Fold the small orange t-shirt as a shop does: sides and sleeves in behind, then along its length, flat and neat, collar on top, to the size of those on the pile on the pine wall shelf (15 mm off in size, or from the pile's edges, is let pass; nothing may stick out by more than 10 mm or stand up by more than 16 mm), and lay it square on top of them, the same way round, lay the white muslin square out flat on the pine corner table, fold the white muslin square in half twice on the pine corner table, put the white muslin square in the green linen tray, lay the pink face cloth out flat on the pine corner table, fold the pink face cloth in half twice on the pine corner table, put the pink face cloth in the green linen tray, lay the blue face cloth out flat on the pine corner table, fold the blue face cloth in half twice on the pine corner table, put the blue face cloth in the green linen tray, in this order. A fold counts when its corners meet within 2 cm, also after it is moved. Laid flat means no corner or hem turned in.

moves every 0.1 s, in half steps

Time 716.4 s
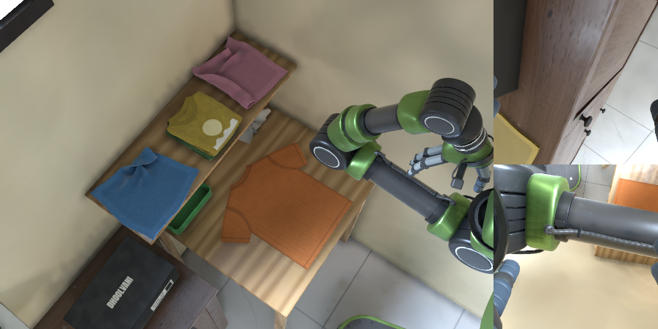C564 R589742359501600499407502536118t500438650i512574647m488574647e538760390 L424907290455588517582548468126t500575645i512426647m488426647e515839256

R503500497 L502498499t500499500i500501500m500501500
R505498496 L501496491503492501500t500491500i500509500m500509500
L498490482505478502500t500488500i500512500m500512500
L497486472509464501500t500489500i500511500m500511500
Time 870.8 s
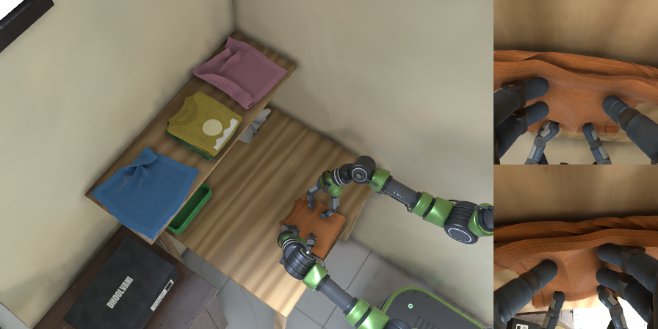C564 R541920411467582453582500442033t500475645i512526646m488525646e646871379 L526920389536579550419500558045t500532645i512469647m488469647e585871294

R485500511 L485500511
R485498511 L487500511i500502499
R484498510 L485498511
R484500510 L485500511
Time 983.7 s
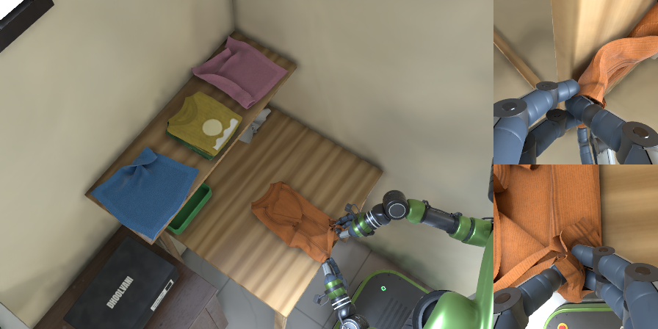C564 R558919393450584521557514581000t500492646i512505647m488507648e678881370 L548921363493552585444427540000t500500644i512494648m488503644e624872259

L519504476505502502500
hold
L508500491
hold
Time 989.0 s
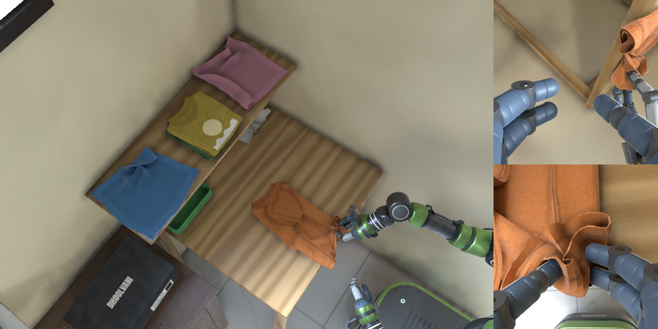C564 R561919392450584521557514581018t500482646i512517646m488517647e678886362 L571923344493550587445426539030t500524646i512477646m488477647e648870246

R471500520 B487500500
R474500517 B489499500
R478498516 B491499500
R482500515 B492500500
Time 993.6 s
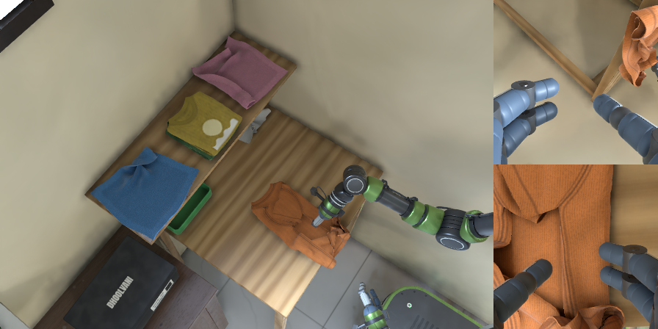C564 R541915403477597510558505581040t500471646i512528646m488528647e641879376 L576923340494550587445426539030t500524646i512477646m488477647e654870242

R506538492
R513528489
R520516485
R526510483
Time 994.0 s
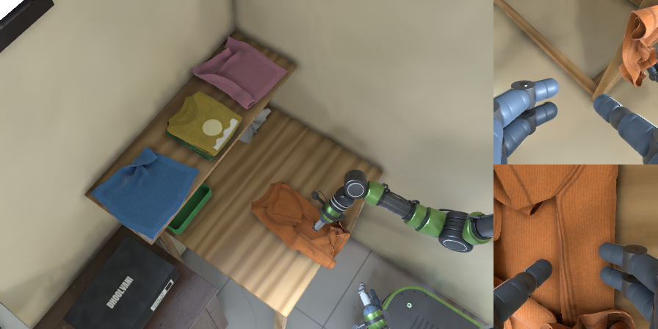C564 R543920401477597510558505581040t500471646i512528646m488528647e643880375 L576923340494550587445426539030t500524646i512477646m488477647e654870242

R529506480
R531502479
R534502476
R538500474
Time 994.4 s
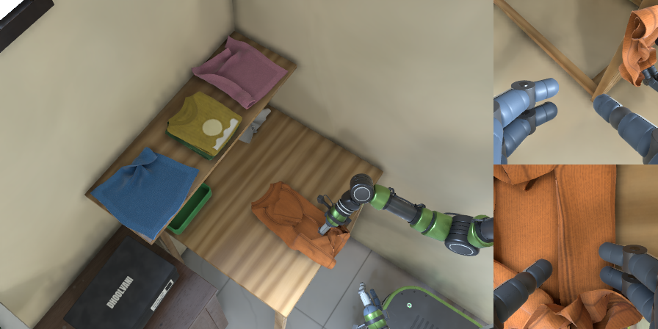C564 R548920398477597510558505581040t500471646i512528646m488528647e648882373 L576923340494550587445426539030t500524646i512477646m488477647e654870242

R541502471
R543500471
R542500469
R542498469
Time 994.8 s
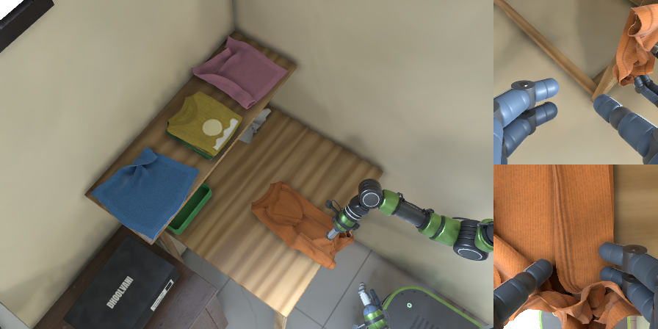C564 R554921393477597510558505581040t500471646i512528646m488528647e654884370 L576923340494550587445426539030t500524646i512477646m488477647e654870242

R543498471
R545500470
R543500471
R543502471
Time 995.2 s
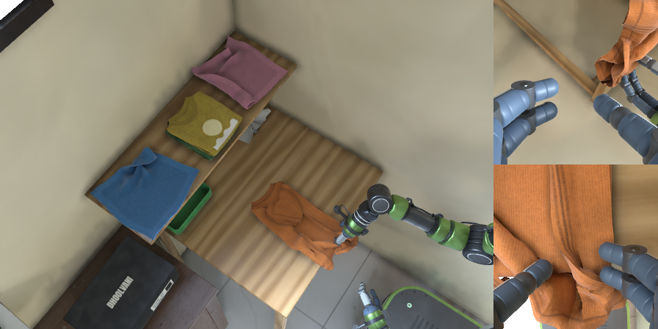C564 R561921389477597510558505581040t500471646i512528646m488528647e661885367 L576923340494550587445426539030t500524646i512477646m488477647e654870242

R541502471
R541504471
R541508471
R541508471
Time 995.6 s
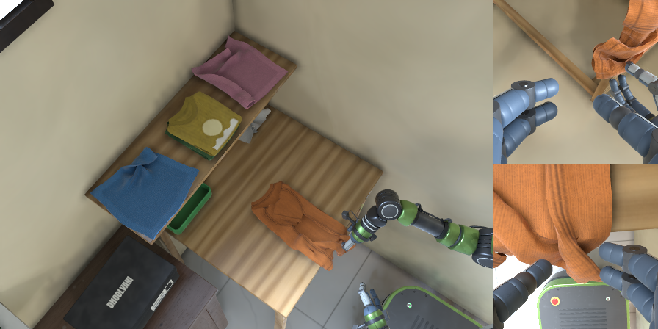C564 R567922384477597510558505581040t500471646i512528646m488528647e668886364 L577923340494550587445426539030t500524646i512477646m488477647e654870242

R539508472
R537504473
R536498475
R532490476
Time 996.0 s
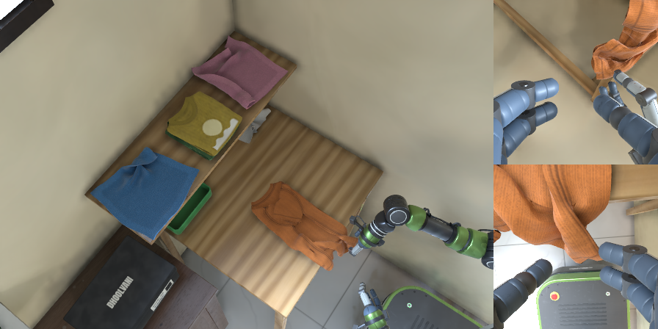C564 R573922380477597510558505581040t500471646i512528646m488528647e674887361 L577923340494550587445426539030t500524646i512477646m488477647e654870242

R527482480
R520474485501500502500
R511464494504500505500
R502454499506500506500
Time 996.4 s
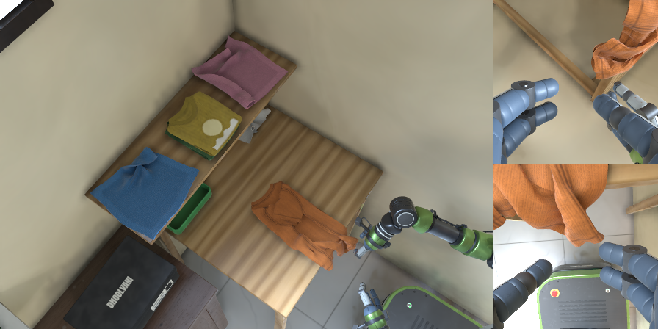C564 R575918378476596511558505581040t500471646i512528646m488528647e678886360 L577923340494550587445426539030t500524646i512477646m488477647e654870242

R494446506508500510500
R486440509508500512500
R483438512509500514500
R481440513509500514500
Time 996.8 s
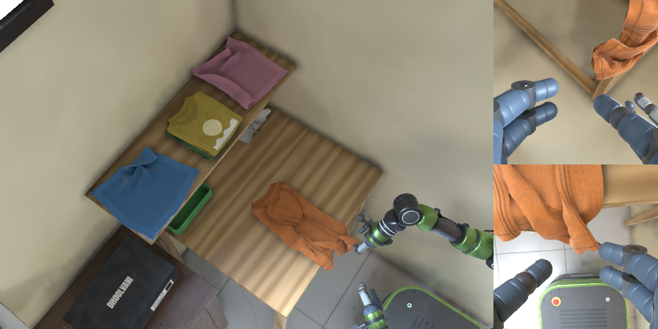C564 R573909380470594515558505582040t500471646i512528646m488528647e678886360 L577923340494550587445426539030t500524646i512477646m488477647e654870242

R487456511
R494474506
hold
R500496500
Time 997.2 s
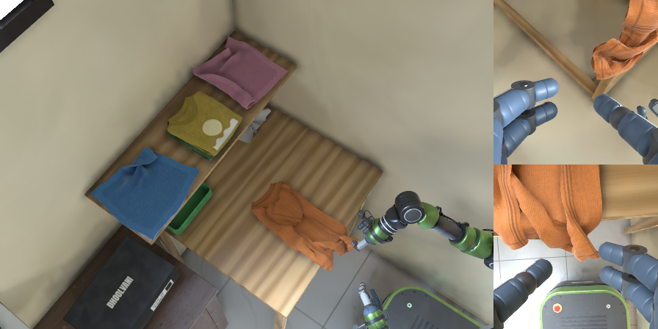C564 R572905381467593517557506582040t500471646i512528646m488528647e676886361 L577923340494550587445426539030t500524646i512477646m488477647e654870242

hold
hold
R482500504499502496500t500492500i500509500m500508500 L490482497497500497500
R463502510497502492500t500483500i500517500m500517500 L481464494493498492500
R448504514497502491500t500476500i500524500m500524500 L472450493490498489500
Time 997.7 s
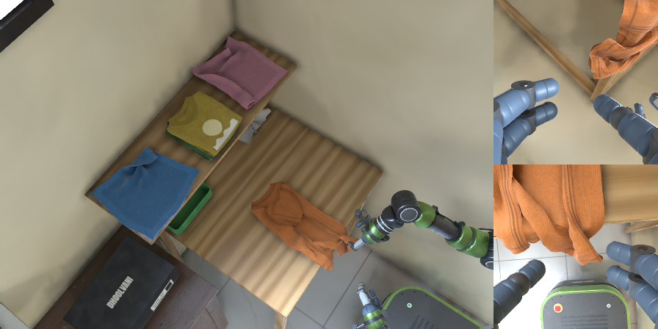C564 R569905382469594517558505581060t500461646i512538647m488538647e673886361 L575920340494551586444428540030t500524646i512477646m488477647e655870243

R442504516494500489500t500473500i500527500m500528500 L468446492487498487500
R439504514494500489500t500478500i500523500m500522500 L464446493487498487500
R439504514494502489500m500514499 L460448495487496487500
R440504516494502489500 L456454500487496487500
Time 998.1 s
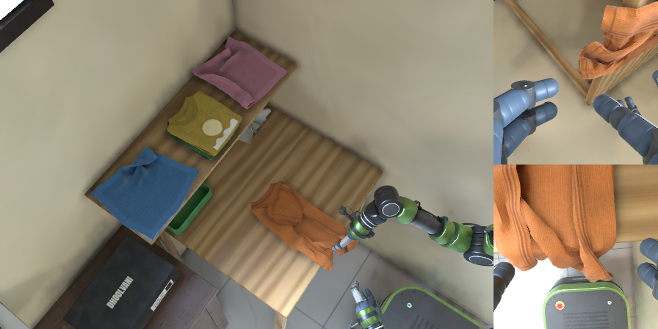C564 R559906384475596514559504581109t500436646i512563647m488562647e661885365 L569912339497558582438435544030t500524646i512477646m488477647e657871248

R442504516494502489500 L451460506487498486500
R440504516494502489500m500501500 L445466512484498484500
R440504516494500489500 L440470516483498482500
R440504516494500489500 L437472519483498482500
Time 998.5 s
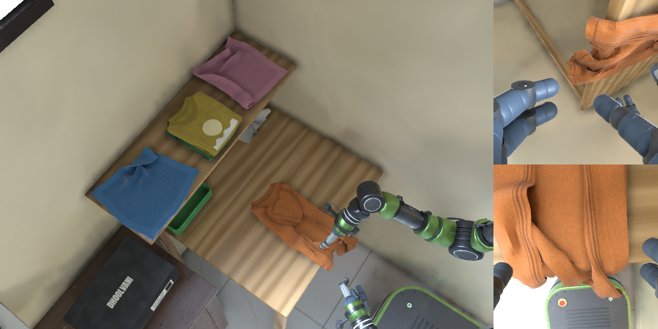C564 R550907387481598511560503580112t500435646i512564647m488564647e650883369 L561907341502564577433444549030t500524646i512477646m488477647e651875253

R442504516494500489500 L438474521485498482500
R442502516494502489500 L438474521486498484500
R441502514494502489500 L438474521486498484500
R441502514494502489500 L438476521483498482500
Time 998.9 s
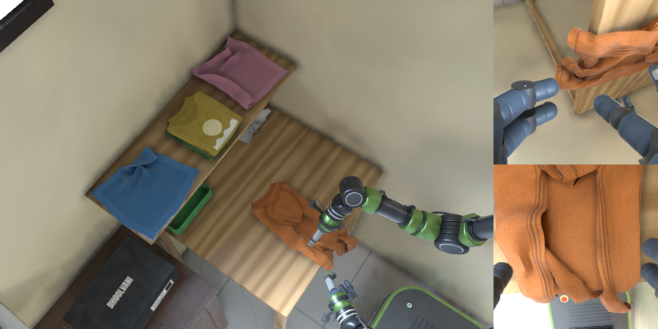C564 R541908389487599508560501580112t500435646i512564647m488564647e638878373 L551903344508569572428454552030t500524646i512477646m488477647e639881258

R444502515494500489500 L439476519483496482500
R460502512 L456482513
R477500506499500496500 L475488506
hold
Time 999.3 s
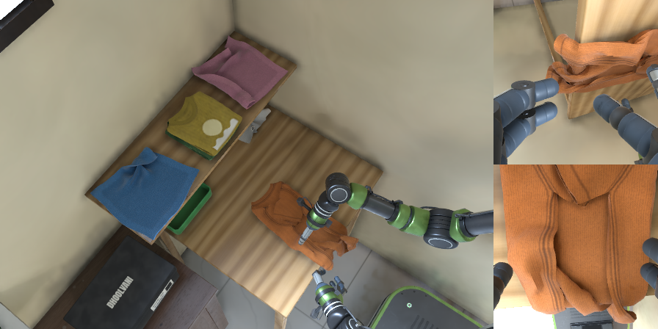C564 R534908391491599506560500580112t500435646i512564647m488564647e630874376 L544901346511573567424462553030t500524646i512477646m488477647e628884263

hold
hold
hold
hold
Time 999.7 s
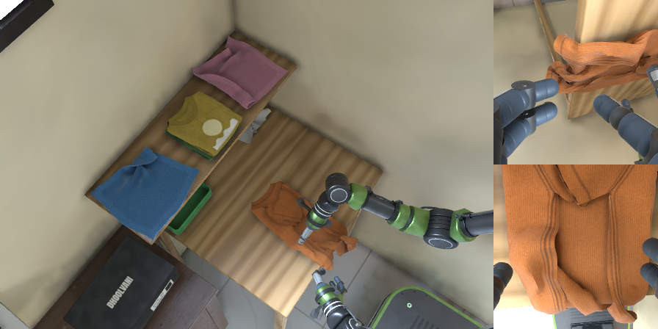C564 R534908391491599506560500580112t500435646i512564647m488564647e629874376 L544901346511573567424462553030t500524646i512477646m488477647e628885263

hold
L503500501
L504500501
hold
hold
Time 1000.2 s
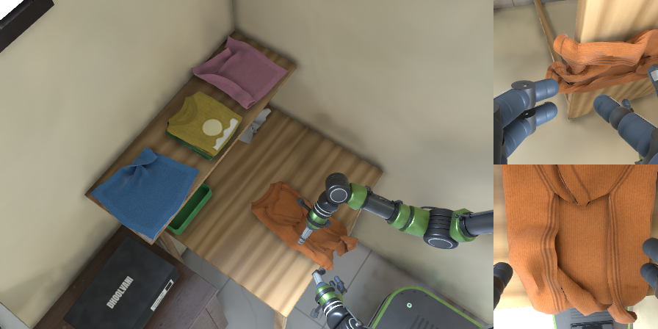C564 R534908391491599506560500580112t500435646i512564647m488564647e629874376 L544901346511573567424462553030t500524646i512477646m488477647e628885263

hold
B501500500
B508500500
B521500500
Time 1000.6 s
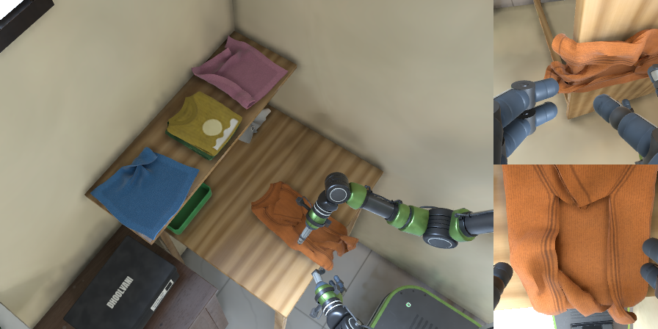C564 R533908391491599506560500580112t500435646i512564647m488564647e628874376 L543901347511573568424462553030t500524646i512477646m488477647e627885264

B534500500
B543500500
B545500500
B541499500
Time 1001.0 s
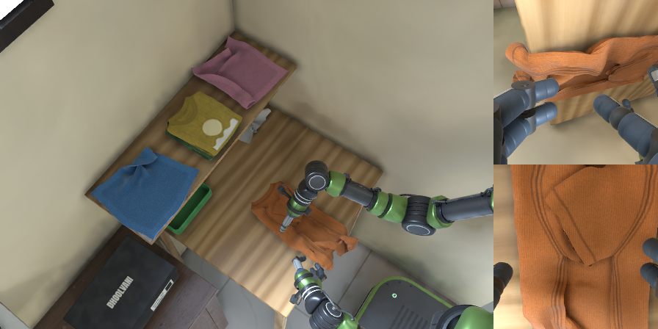C564 R517909403492599506561500580112t500435646i512564647m488564647e615873386 L527902358511573567424463553030t500524646i512477646m488477647e613885274

B530499500
B516500500
hold
hold
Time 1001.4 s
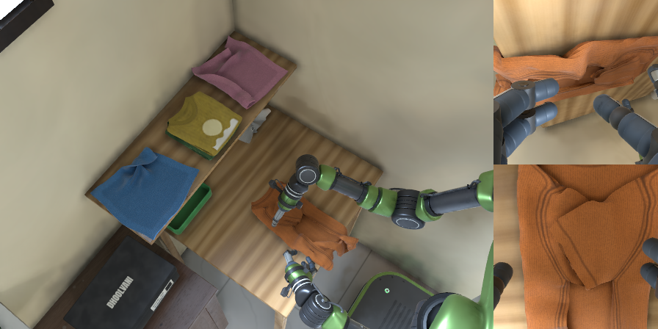C564 R513908406491599506560500580112t500435646i512564647m488564647e608874391 L523901362511573567424462553030t500524646i512477646m488477647e607884279

hold
hold
hold
hold
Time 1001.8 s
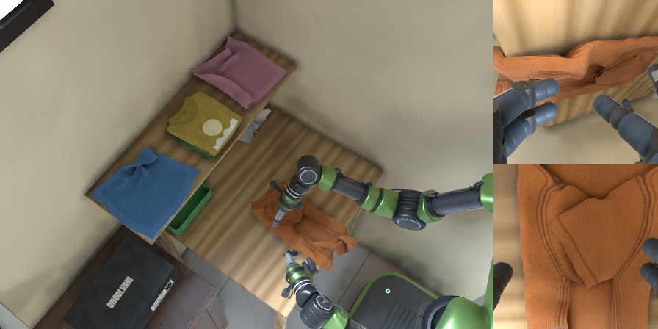C564 R513908406491599506561500580112t500435646i512564647m488564647e608873391 L523901362511573567424462553030t500524646i512477646m488477647e607885279

hold
hold
hold
hold
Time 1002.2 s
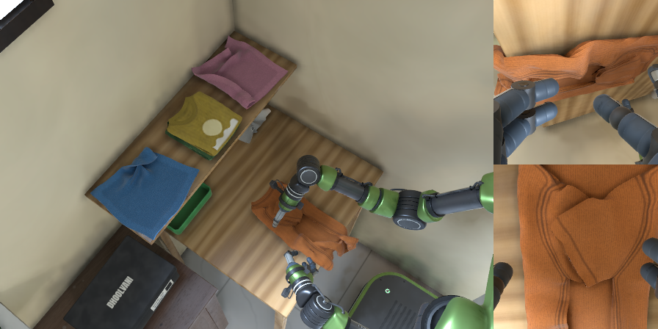C564 R513908406491599506560500580112t500435646i512564647m488564647e608874391 L523901361511573567424462553030t500524646i512477646m488477647e607884279

hold
hold
hold
R502500499
R502512499500502500500
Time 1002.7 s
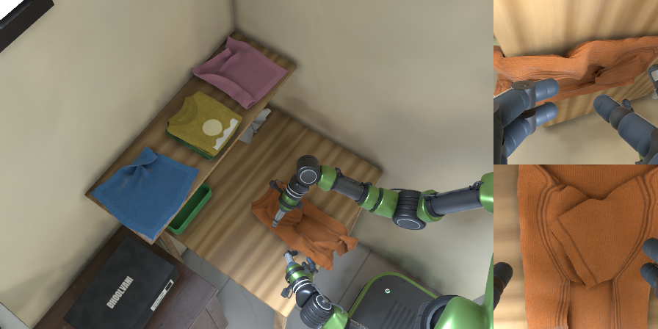C564 R513908406491599506561500580112t500435646i512564647m488564647e608874391 L523901362511573567424462553030t500524646i512477646m488477647e607885279

R503526501497502499500
R503538501497504497500
R503542503497504497500
R503544501497504497500
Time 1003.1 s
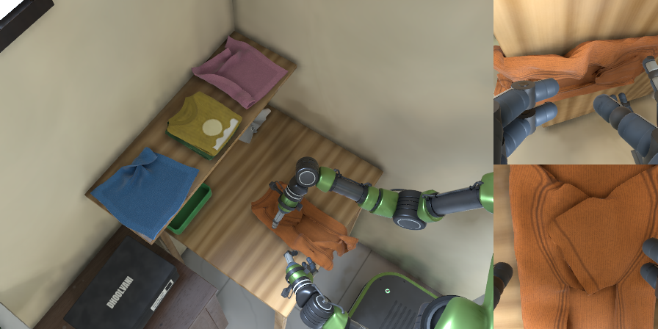C564 R513913406493600505562501579112t500435646i512564647m488564647e609874391 L523901362511573567424462553030t500524646i512477646m488477647e607885279

R504542501497504497500
R503536501
R503530501
R502524499
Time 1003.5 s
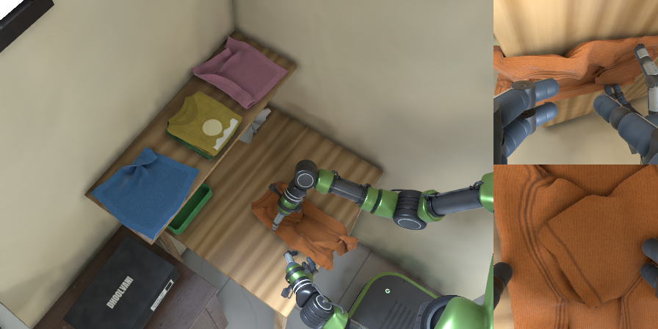C564 R513919406494600504563501578112t500435646i512564647m488564647e609874391 L523901362511573567424462553030t500524646i512477646m488477647e607885279

R500522500
R495514504
R485508511
R475502519
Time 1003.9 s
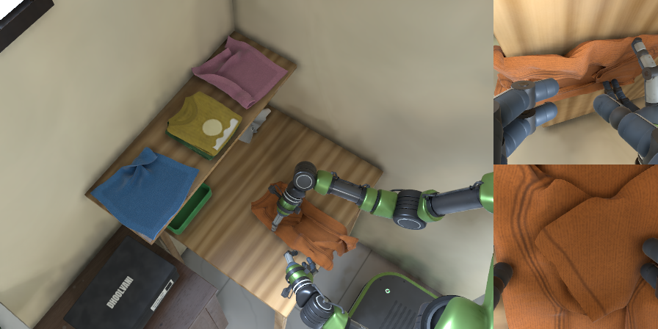C564 R512922407494600504563501578112t500435646i512564647m488564647e608873391 L523901362511573567424462553030t500524646i512477646m488477647e607885279

R466500524503498501500
R461500528503496501500
R459500529503494503500i500499500
R457500529
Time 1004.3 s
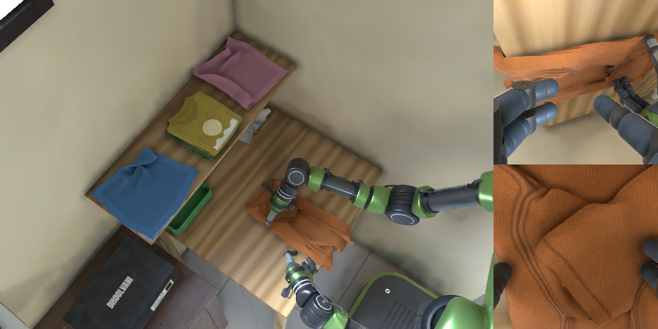C564 R506922411494600505562500578112t500435646i512564647m488564647e602869394 L523901362511573567424462553030t500524646i512477646m488477647e607885279

R458498527501494504500
R457498527
R457498527501494504500
R457498529
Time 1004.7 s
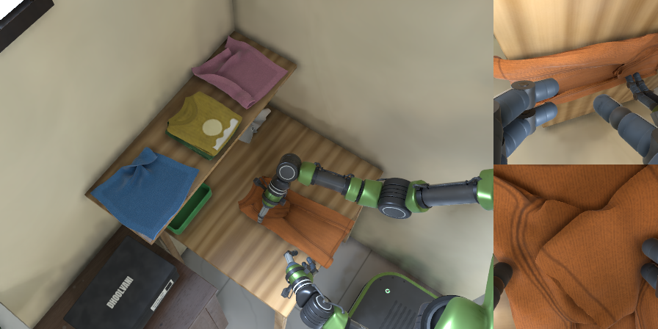C564 R499922415493600505560500580112t500435646i512564647m488564647e595863397 L523901362511573567424462553030t500524646i512477646m488477647e607885279

R459498529501494504500m500499500
R464498525
R471498520
R481488513
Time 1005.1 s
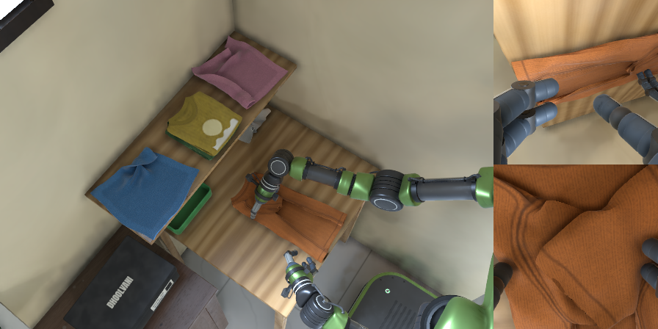C564 R493922420492599506558500581112t500435646i512564647m488564646e588856401 L523901362511573567424462553030t500524646i512477646m488477647e607885279

R492478507
R503468501
R512464498501500502500
R523462492
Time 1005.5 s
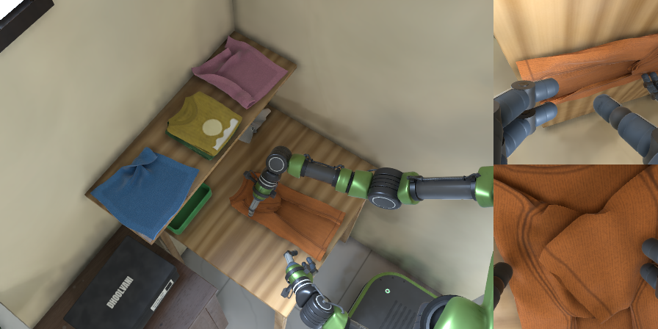C564 R492919420491599506558500582111t500435646i512564647m488564646e588855401 L523901362511573567424462553030t500524646i512477646m488477647e607884279

R534460488499500504500
R545460485500500506500
R553458482500500506500
R559458480501500508500
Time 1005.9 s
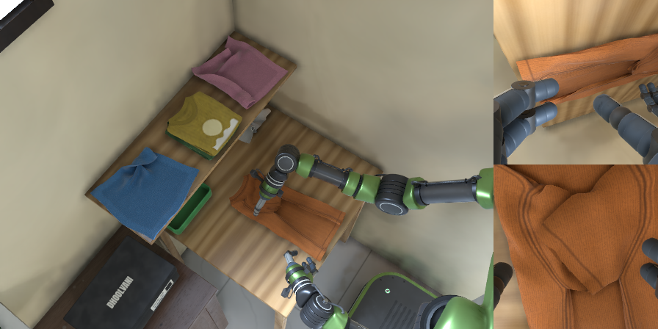C564 R498913418488599506558502582111t500435646i512564647m488564646e595863399 L523901362511573567424462553030t500524646i512477646m488477647e607884279

R561458479500500506500
R564462478498500507500
R566466476500500506500
R573472473500500506500
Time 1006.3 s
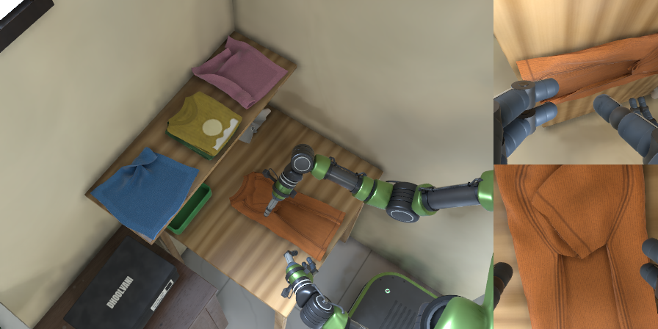C564 R507907415484599506558505581111t500435646i512564647m488564646e605871395 L523901362511573567424462553030t500524646i512477646m488477647e607885279

R578478469501500508500
R583482465
R588488462500500506500
R590490461500500506500
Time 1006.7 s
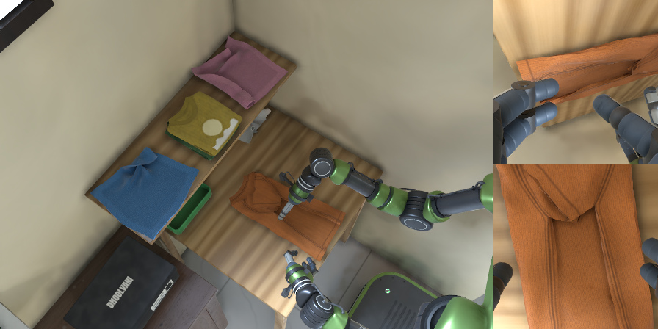C564 R519903410480598506558506581111t500435646i512564647m488564646e617878391 L523901362511573567424462553030t500524646i512477646m488477647e607885279

R592492460500500506500
R592490460500500506500
R586490462502502506500
R564494472
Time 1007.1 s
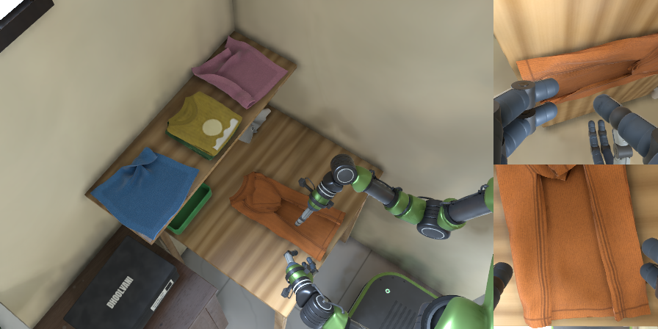C564 R531902405477597507557508581111t500435646i512564647m488564646e630883386 L523901362511573567424462553030t500524646i512477646m488477647e606885279

R538496483501500502500
hold
hold
hold
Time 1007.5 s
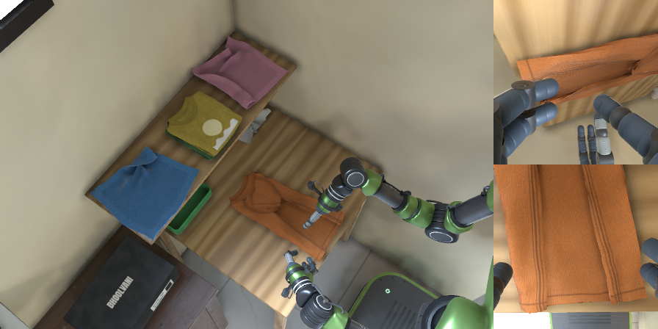C564 R538902402475597507558509581111t500435646i512564647m488564646e635884384 L523901362511573567424462553030t500524646i512477646m488477647e606885279

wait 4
R502498499
hold
hold
R506514492500498494500t500491499i500509500m500509500
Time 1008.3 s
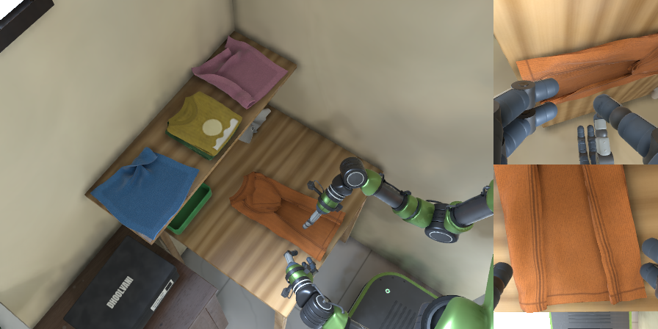C564 R538902402476597507558509581111t500435646i512564647m488564646e635884384 L523901362511573567424462553030t500524646i512477646m488477647e606885279

R507530485497494486500t500490499i500510500m500510500
R509544478497492478500i500509500
R509548476496492476500t500496500
R509550476496492476500
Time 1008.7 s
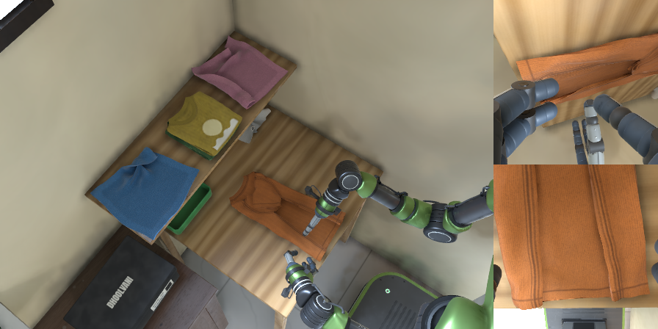C564 R539907399484599505555504583126t500425645i512574647m488574646e633884384 L523901362511573567424462553030t500524646i512477646m488477647e606885279

R509548478497492480500
R509544482499494484500
R508538487498496488500
R505534490
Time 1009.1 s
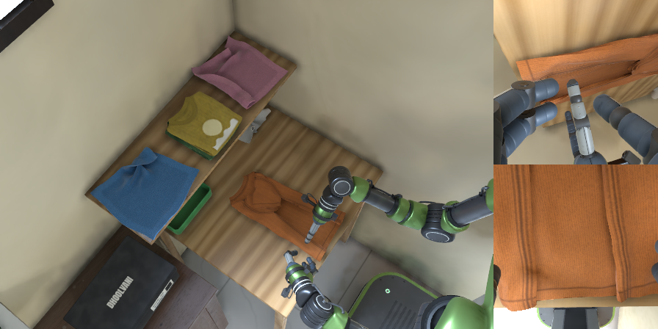C564 R540915396494600503553500585126t500425645i512574647m488574646e631884384 L523901362511573567424462553030t500524646i512477646m488477647e606885279

R504532492
R502532493
R502528495
R502520495
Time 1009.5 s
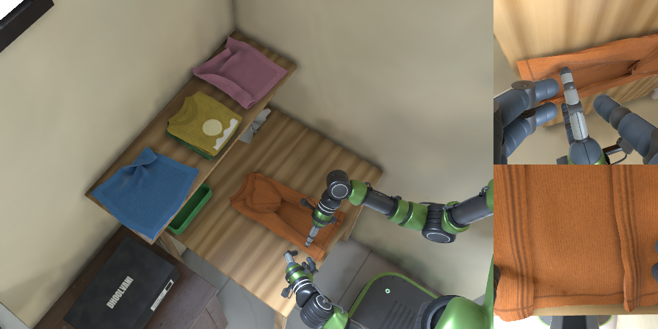C564 R540920395496600503552500585126t500425645i512574647m488574646e632884383 L523901362511573567424462553030t500524646i512477646m488477647e606885279

hold
hold
hold
hold
Rt500504500i500496500m500495500
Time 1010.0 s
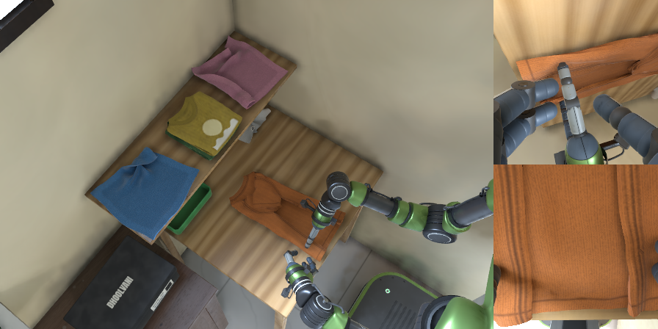C564 R541921395496600503552500585126t500425645i512574647m488574646e633884383 L523901362511573567424462553030t500524646i512477646m488477647e606885279

Rt500512500i500488500m500487500
Rt500512500
Rt500511500i500489500m500489500
Rt500511500i500489500m500489500
